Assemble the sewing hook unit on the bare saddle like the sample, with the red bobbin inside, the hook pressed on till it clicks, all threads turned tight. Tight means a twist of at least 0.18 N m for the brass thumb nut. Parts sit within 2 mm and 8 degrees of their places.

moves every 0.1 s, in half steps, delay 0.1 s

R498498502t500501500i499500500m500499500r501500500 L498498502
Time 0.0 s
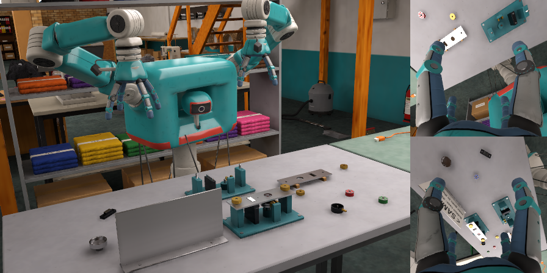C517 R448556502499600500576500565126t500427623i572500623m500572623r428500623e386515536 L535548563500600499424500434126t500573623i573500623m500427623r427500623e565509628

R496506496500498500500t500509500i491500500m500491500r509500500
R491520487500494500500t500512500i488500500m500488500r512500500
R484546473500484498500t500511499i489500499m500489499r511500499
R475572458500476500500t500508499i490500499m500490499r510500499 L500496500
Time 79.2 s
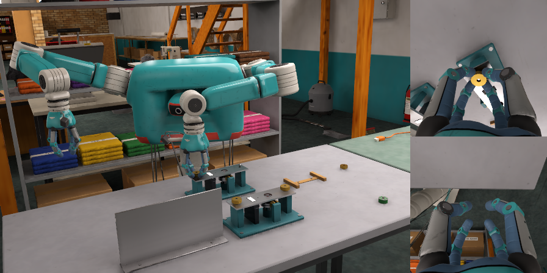C517 R386592541500600500405500532034t500476623i524500623m500524623r476500623e344525598 L485611534500600500441500581019t500517623i516500623m500484623r484500623e553548558

L500496502500614500500
L500496502500614500500
L500496502500616502500
L500496502500614502500
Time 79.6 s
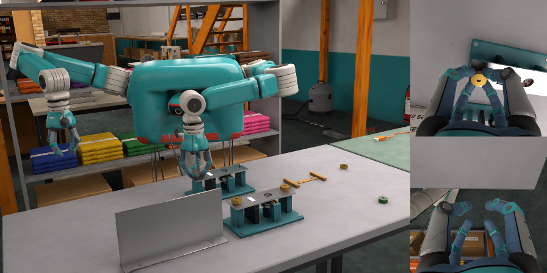C517 R386592541500600500405500532034t500476623i524500623m500524623r476500623e344525599 L485611534500600500524500597019t500517623i516500623m500484623r484500623e553549557

L500496502500614500500
L500496502500590500500
L500496502500544500500
hold
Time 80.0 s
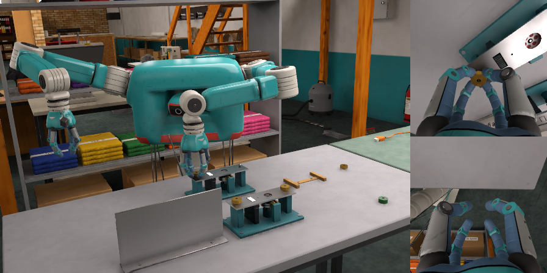C517 R386592541500600500405500532034t500476623i524500623m500524623r476500623e344525599 L485611534500600500586500552019t500517623i516500623m500484623r484500623e553550557

hold
L500496502500496500500t500489495i483500491m500516492r516500491
L500496502500490500500t500496499i494500498m500506498r506500498
L500496502500476500500t500501500i501500500m500499500r499500500
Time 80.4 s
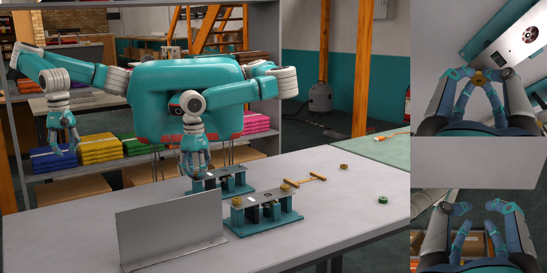C517 R386592541500600500405500532034t500476623i524500623m500524623r476500623e344525599 L485611534500600500588500548019t500517623i516500623m500484623r484500623e553550557

L500496502500458500500t500502500i502500500m500498500r498500500
L500498502500428500500t500503499i503500499m500497499r497500499
L502498502500402498500t500503499i503500499m500497499
L502498502500390498500r498500500
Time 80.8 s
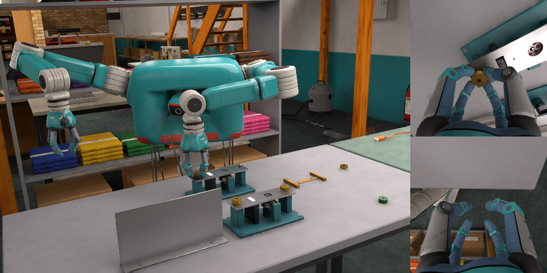C517 R386592541500600500405500532034t500476623i524500623m500524623r476500623e344525599 L485611534500600500567500574024t500520623i519500623m500482623r481500624e553550557

L500498502500386500500t500501500i502500500m500498500r498500500e498488500
L500496502500386500500i502500500
L500496502500386498500
L500498502498386498500
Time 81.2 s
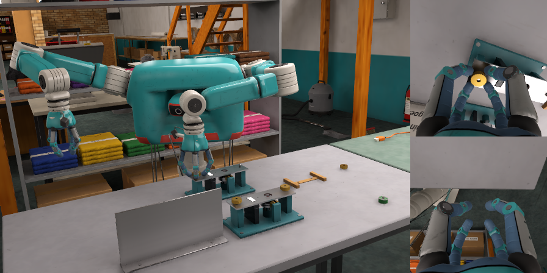C517 R386592541500600500405500532034t500476623i524500623m500524623r476500623e344525598 L485611534500600500489500599029t500522623i521500623m500479623r479500623e553548558

L500498502498386500500
L502496500500386500500
L502496500500386500500
L500498502500386500500
